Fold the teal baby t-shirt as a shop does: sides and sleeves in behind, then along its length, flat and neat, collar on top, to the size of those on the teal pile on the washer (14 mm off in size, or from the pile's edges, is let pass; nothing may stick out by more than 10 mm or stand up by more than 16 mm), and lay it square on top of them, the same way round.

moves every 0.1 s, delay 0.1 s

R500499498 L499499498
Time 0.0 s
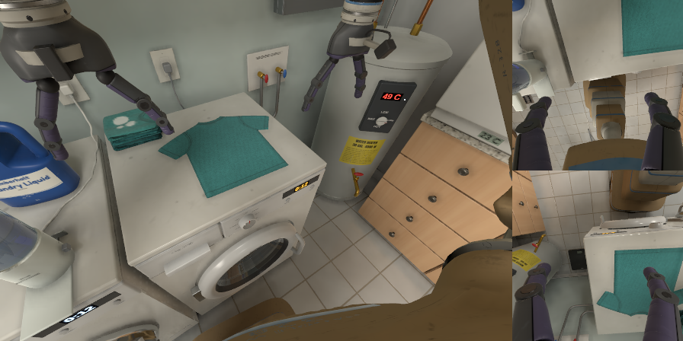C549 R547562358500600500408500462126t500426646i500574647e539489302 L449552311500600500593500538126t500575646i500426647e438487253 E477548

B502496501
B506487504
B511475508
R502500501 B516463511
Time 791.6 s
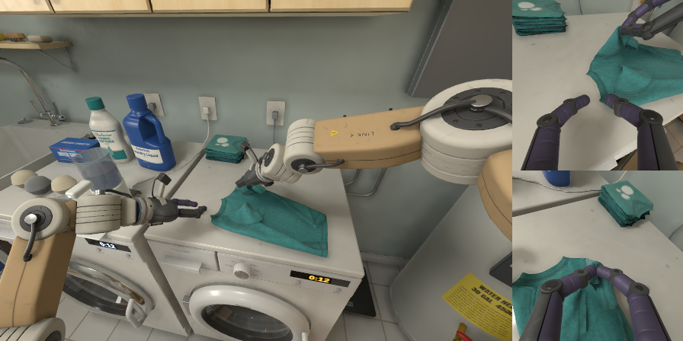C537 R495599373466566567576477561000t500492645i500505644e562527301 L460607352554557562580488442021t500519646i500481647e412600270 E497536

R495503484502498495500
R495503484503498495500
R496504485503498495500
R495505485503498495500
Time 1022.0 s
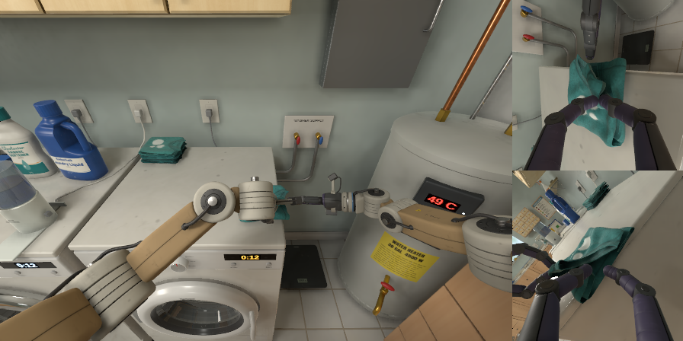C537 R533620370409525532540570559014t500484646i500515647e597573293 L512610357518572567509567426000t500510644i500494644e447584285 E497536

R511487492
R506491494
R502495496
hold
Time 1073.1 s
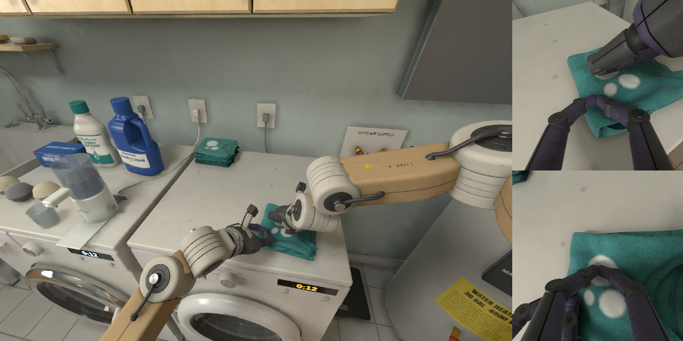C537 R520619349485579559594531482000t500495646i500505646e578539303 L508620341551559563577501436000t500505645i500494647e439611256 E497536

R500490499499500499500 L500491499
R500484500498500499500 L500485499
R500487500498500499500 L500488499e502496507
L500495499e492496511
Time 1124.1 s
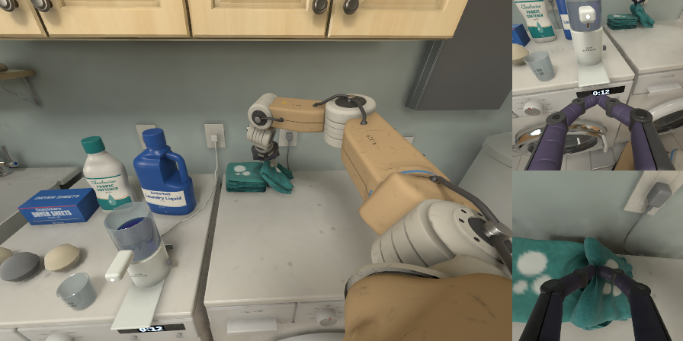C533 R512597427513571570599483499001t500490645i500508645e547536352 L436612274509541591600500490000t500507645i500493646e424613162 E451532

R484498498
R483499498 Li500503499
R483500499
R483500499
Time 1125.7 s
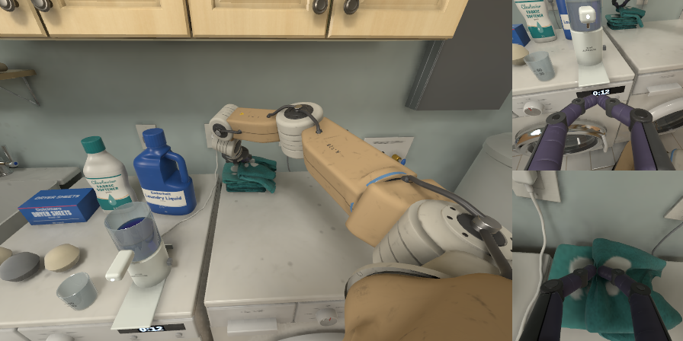C533 R486601428510566575599486499001t500490645i500508645e523540349 L437612274509541591600500490000t500507645i500493646e424613162 E451532

R498499498501499500500
hold
hold
hold
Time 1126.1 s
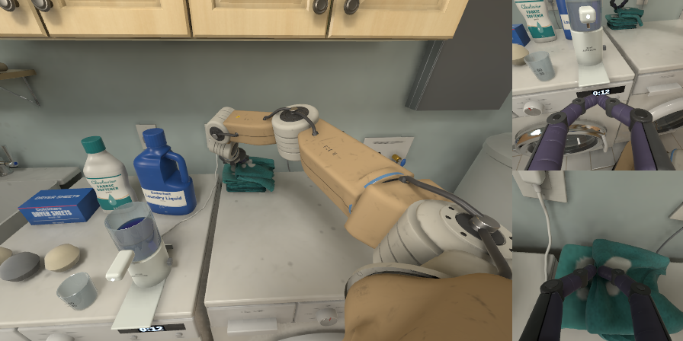C533 R485601428509565575599486500001t500490645i500508645e523540349 L437612274509541591600500490000t500507645i500493647e424613162 E451532

hold
R496498499
R491498499
R489499499500501500500
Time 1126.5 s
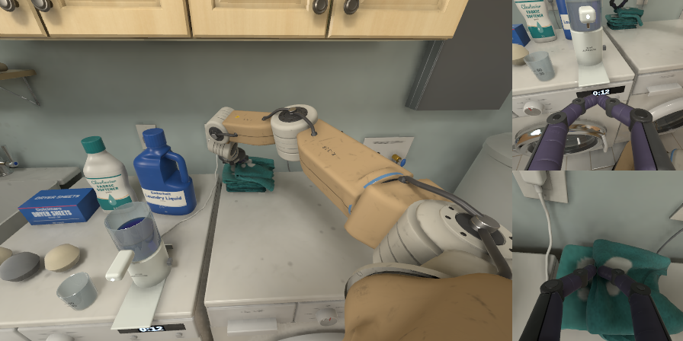C533 R483601428509565575599486500001t500490645i500508645e521541348 L437612274509541591600500490000t500507645i500493647e424613162 E451532

R490500500
R492500500
R493499499
R494500499
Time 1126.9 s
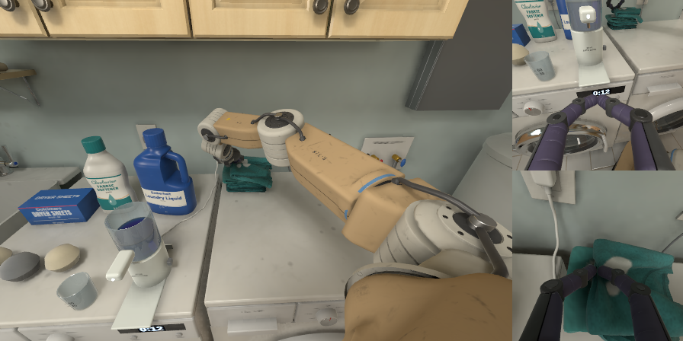C533 R479602429510565575599486499001t500490645i500508645e515542345 L437612274509541591600500490000t500507645i500493647e424613162 E451532

R495502499
R495503498
R496504498
R497505497
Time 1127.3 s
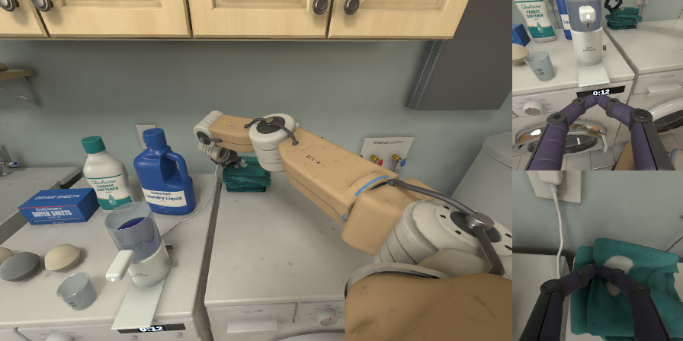C533 R477604429510565575599486499001t500490645i500508645e512544344 L437612274509541591600500490000t500507645i500493647e424613162 E451532

R499505497
R500504498
R500503498
R500502498
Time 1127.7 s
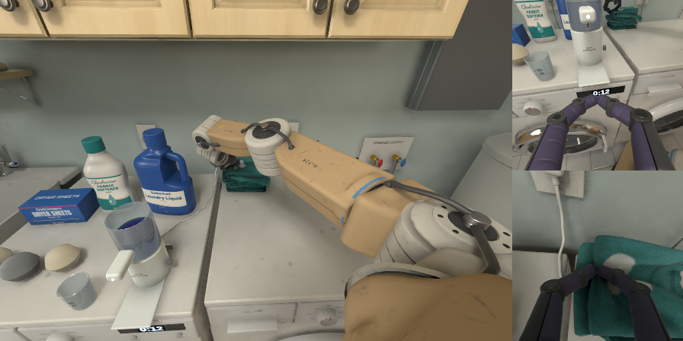C533 R476606429510565575599486499001t500490645i500508645e510546343 L437612274509541591600500490000t500507645i500493647e424613162 E451532

R501502497
hold
hold
hold
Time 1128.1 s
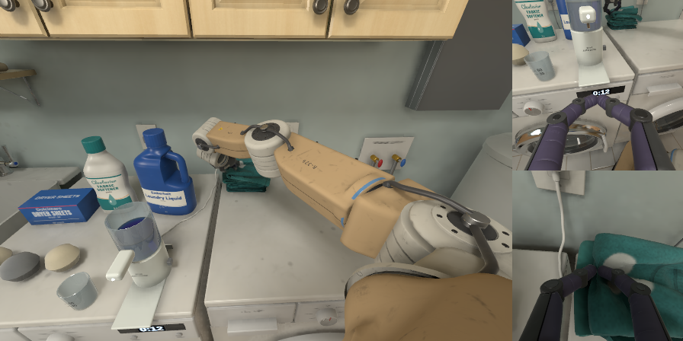C533 R476607429510565575599486499001t500490645i500508645e510547343 L437612274509541591600500490000t500507645i500493646e424613162 E451532

Li500503498
hold
R502499498500500501500
hold
R502498498
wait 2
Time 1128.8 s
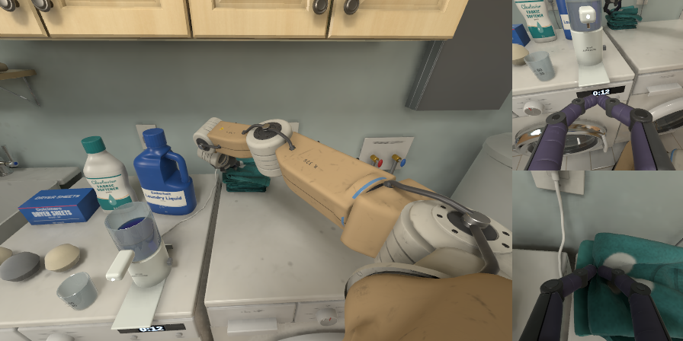C533 R476607429510565575599487499001t500490645i500508645e511546344 L437612274509541591600500490000t500507645i500493646e424613162 E451532

R501496500501499500500
R500493501501498500500
R499492502502497501500
R498493501502497501500
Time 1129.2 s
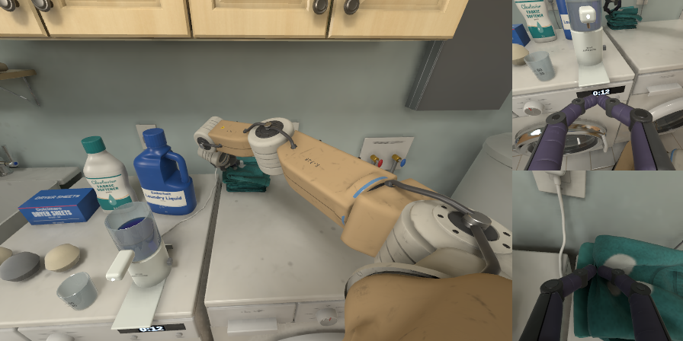C533 R476606430508564576599487501001t500490645i500508645e513545344 L437612274509541591600500490000t500507645i500493646e424613162 E451532

R498494500502497501500
R497495500502497501500
R497497500501497501500
R496498499501497501500
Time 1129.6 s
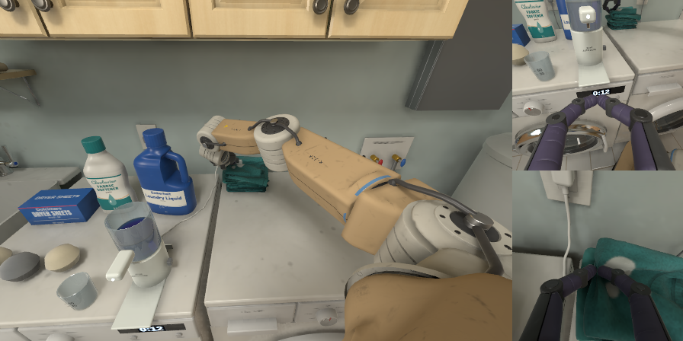C533 R475605430504562578599488505001t500490645i500508645e515545345 L437612274509541591600500490000t500507645i500493646e424613162 E451532

R495498499501497501500
R495499499
R495500498501498500500
R495500497502498500500
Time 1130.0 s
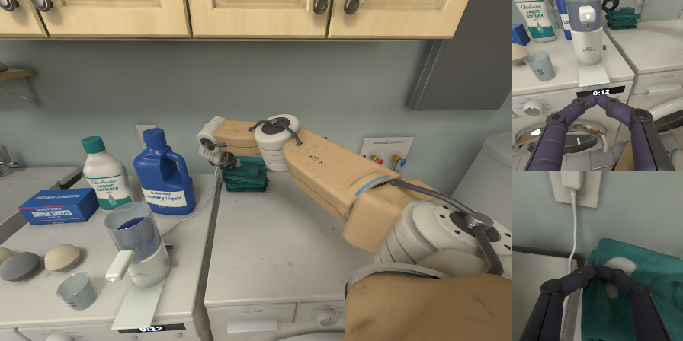C533 R472605431501562579599489508000t500490645i500508645e515545346 L437612274509541591600500490000t500507645i500493646e424613162 E451532

R497499498
hold
R502497498
R503495496
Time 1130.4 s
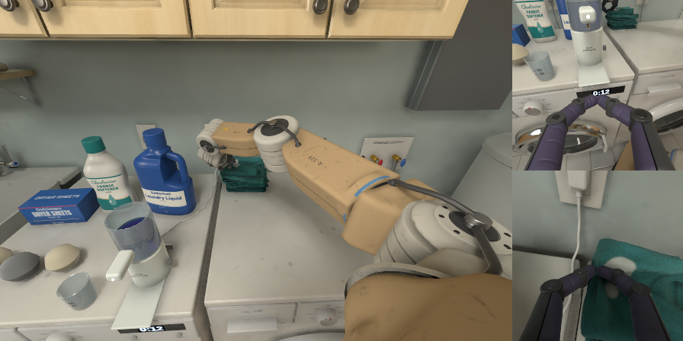C533 R471605431500561580599488509000t500490645i500508645e515545346 L437612274509541591600500490000t500507645i500493646e424613162 E451532

R504494496
R504495497
R505496497
R505497496
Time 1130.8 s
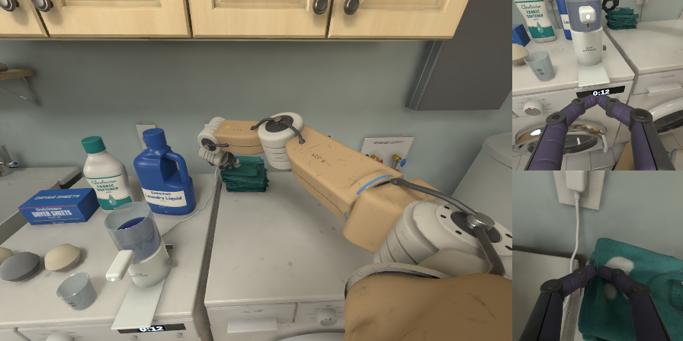C533 R472604430500561580599488509000t500490645i500507645e517544347 L437612274509541591600500490000t500507645i500493646e424613162 E451532

R505497497
R505498497
R505498497
R506498497
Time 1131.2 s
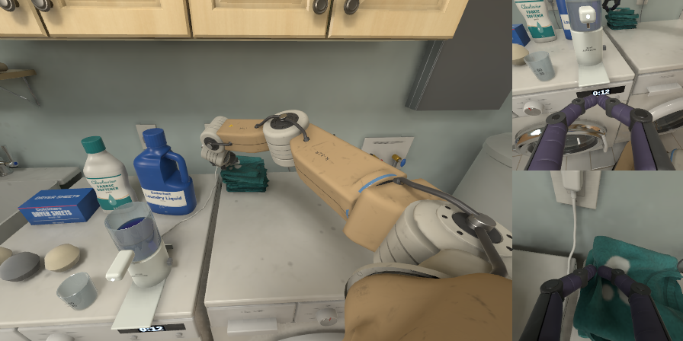C533 R474604429500561580599488509000t500490645i500507645e519543347 L437612274509541591600500490000t500507645i500493646e424613162 E451532

R507498497
R506498497
R504498497
hold
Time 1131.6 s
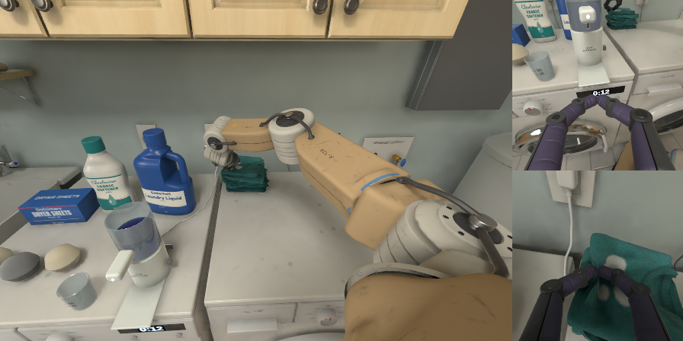C533 R476604429500561580599489509000t500490645i500507645e522542348 L437612274509541591600500490000t500507645i500493646e424613162 E451532

hold
R501498499
hold
R501498498 Li500504499
R501499497500499500500
R501499496
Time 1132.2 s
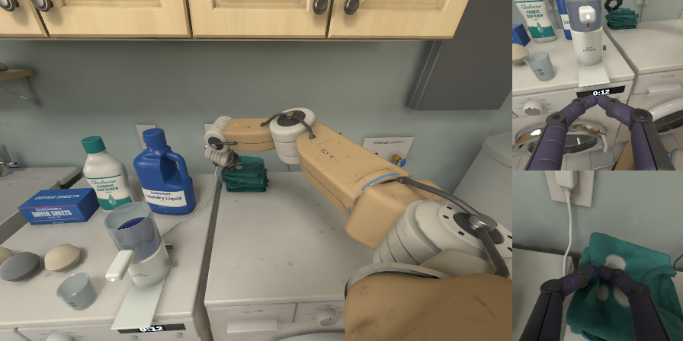C533 R476604428499561579599488509000t500490645i500507645e523542349 L437612274509541591600500490000t500507645i500493646e424613162 E451532

R502499496500498501500
R502499495
R502499496500498500500e502497500
R501499496
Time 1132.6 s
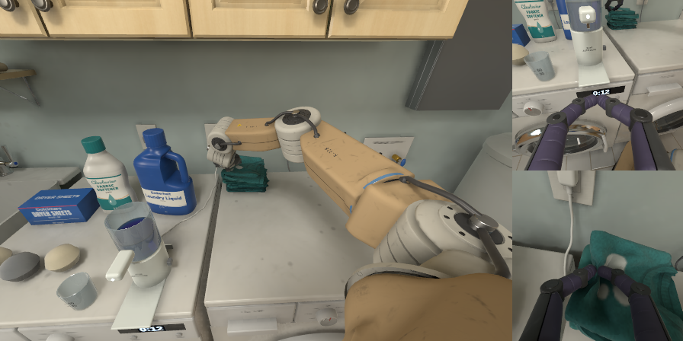C533 R477604427497561579599489512000t500490645i500507645e525541349 L437612274509541591600500490000t500507645i500493646e424613162 E451532

R501499495500498500500
hold
R502498496500498501500
R501498496
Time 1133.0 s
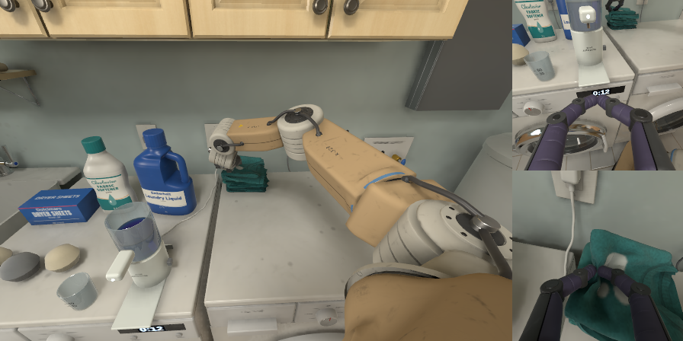C533 R477605426496561579598489514000t500490645i500507645e527541350 L437612274509541591600500490000t500507645i500493646e424613162 E451532

hold
hold
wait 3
R500498499
hold
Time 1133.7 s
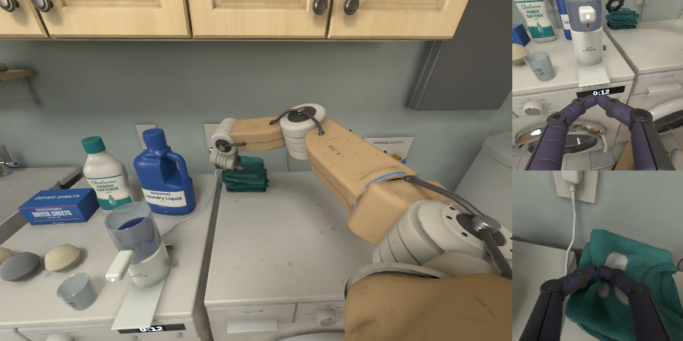C533 R477605426495561579598490515000t500490645i500507645e528540350 L437612274509541591600500490000t500507645i500493646e424613162 E451532

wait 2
Rt500508497i500490496
R500498498t500502499i500497499
Rt500497500i500504501
Rt500495500i500507501
Rt500495500i500507501
hold
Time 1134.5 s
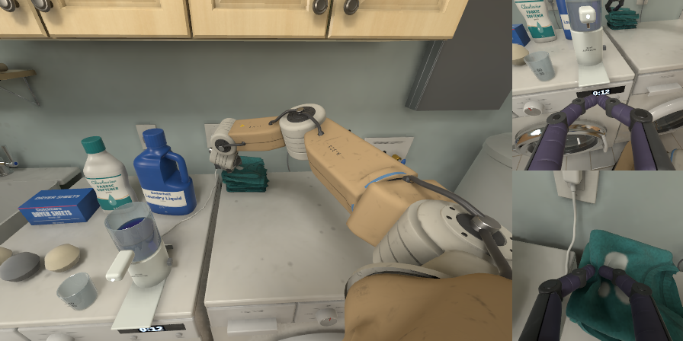C533 R477605426495561579598490515009t500487646i500512646e528541350 L437612274509541591600500490000t500507645i500493646e424613162 E451532

R500498499t500497500i500504500
R499498498i500503500
R498498498t500496500i500504500
R497497498
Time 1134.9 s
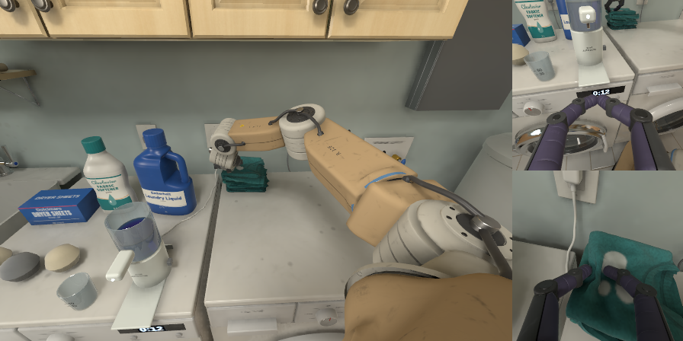C533 R476605426495561579598490515016t500483646i500516646e527541350 L437612274509541591600500490000t500507645i500493646e424613162 E451532

R497497498t500496500i500504500
R497497498
R498496498
R499493498 Li500503498
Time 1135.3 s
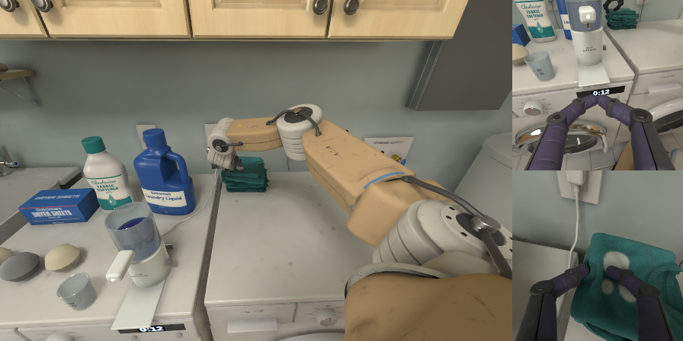C533 R475604426495561579598490515025t500479646i500520646e526541350 L437612274509541591600500490000t500507645i500493646e424613162 E451532

R499490498
R500488498 Lt500499499
R503486497500501500500 Li500503499
R507484494500502501500
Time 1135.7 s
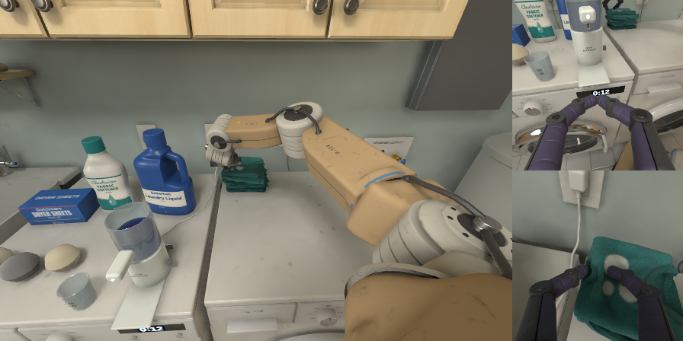C533 R475601425495561579598490515026t500478646i500521646e526538349 L437612274509541591600500490000t500507645i500493646e424613162 E451532

R511483492501502502500 Lt500498499
R513485491501502502500
R513487491501503503500
R513491491500503503500
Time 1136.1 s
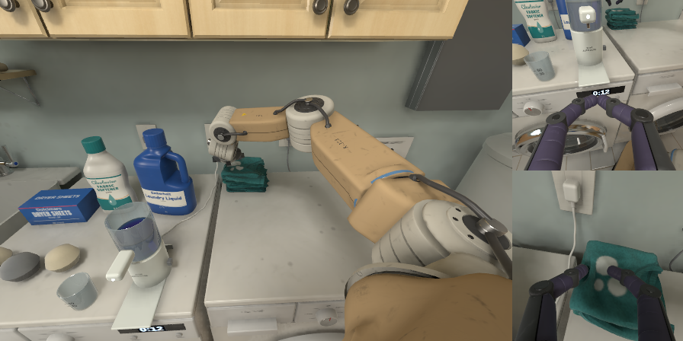C533 R479595422495560580599492512026t500478646i500521646e532535350 L437612274509541591599500490000t500507645i500493646e424613162 E451532

R514494491500503502500
R514497490500503502500 Li500504499
R514498490501503502500
R515498490501502502500
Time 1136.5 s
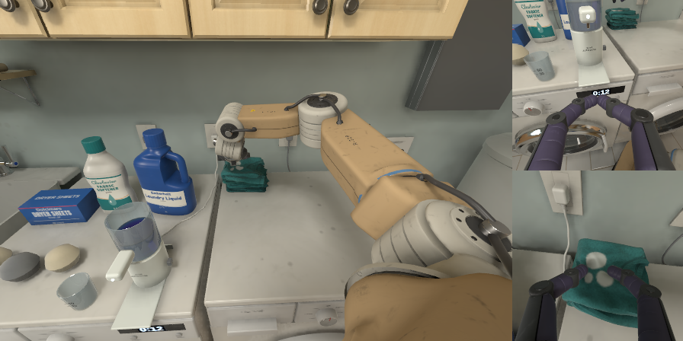C533 R484593419496559580600496508026t500478646i500521646e538535351 L437612274509541591599500490000t500507645i500493646e424613162 E451532

R516498490501502502500
R517498490500503503500
R513498492
R507498495
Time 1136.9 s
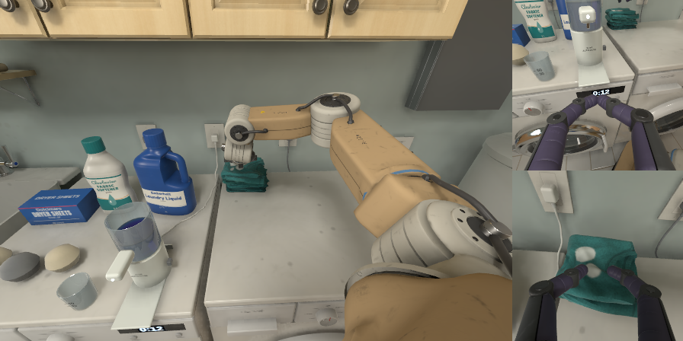C533 R490593416496558581600499505026t500478646i500521646e543535352 L437612274509541591599500490000t500507645i500494646e424613162 E451532

hold
R500499498
hold
R502498498
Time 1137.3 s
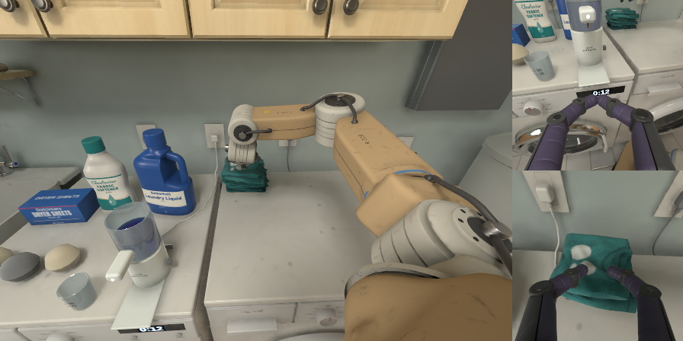C533 R492593415497559581600500504026t500478646i500521646e544535352 L437612274509541591600500490000t500507645i500494646e424613162 E451532

R505498499501501500500 B500500503
R510498499501502500500 B501500507
R514498498500502500500 B501500510
R518498499500503500500 B501500512
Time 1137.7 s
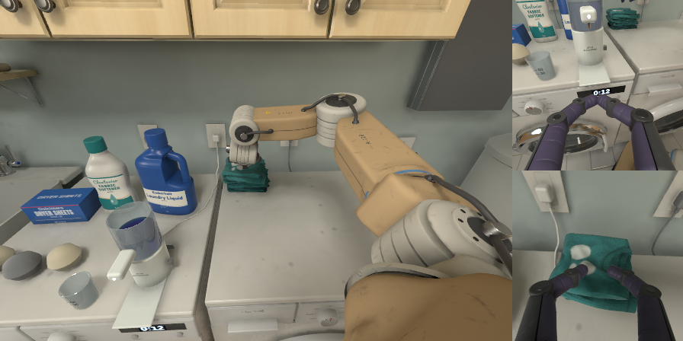C533 R494593415498558581600500502026t500478646i500521646e546535352 L437612274509541591600500490000t500507645i500494646e424613162 E451532

R521498498500503500500 B501500515
R526498498500504500500 B502499518
R528498498500504500500 B502499520
R530498498500505500500 B502500522
